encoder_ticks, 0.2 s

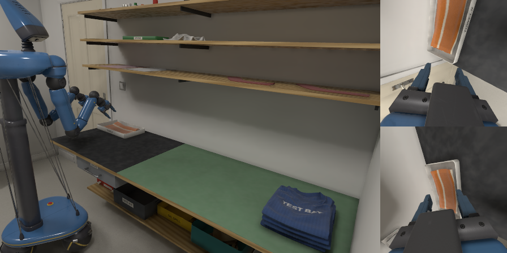R joints -14 8 132 -10 -100 100, 533 -140 226, 65 -1 -76, -76 1 -65, 62. L joints -12 8 132 -7 -100 -83, 538 147 226, 65 -1 -76, -76 1 -65, 62. Torso joints 667. Base. Camera -681 -1823 758, 77 56 -30, 60 -80 4
1885,2135,3553,1933,908,3186,62,1912,2136,3550,1966,916,1107,62,667,0,0,2048

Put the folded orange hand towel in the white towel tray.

1870,2099,3601,1919,907,3192,62,1899,2101,3598,1953,915,1110,62,667,0,0,2048
